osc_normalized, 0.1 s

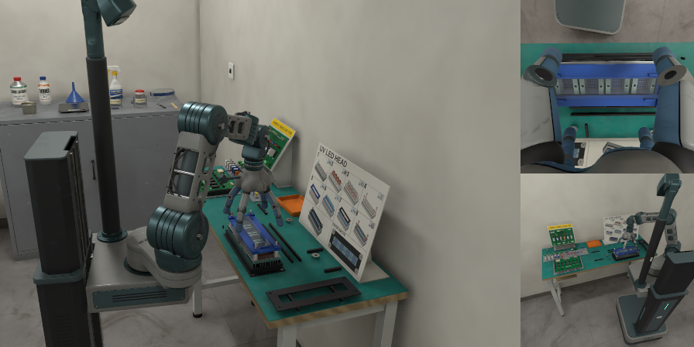R 368 149 128, 0 0 -100, 60 80 0, 160, tips 0 -93 158, 93 0 158, 0 93 158, -94 0 158. Base. Camera 92 -1200 792, 20 91 -36, 98 -20 3

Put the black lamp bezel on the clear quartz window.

[0.022, -0.041, 0.045, 0.000, 0.000, -0.014, -0.96, 0.000, 0.000, 0.000, 0.000, 0.000, 0.000, 0.000, 0.000, 0.000, 0.000, 0.000, 0.000, 0.000, 0.000, 0.000]
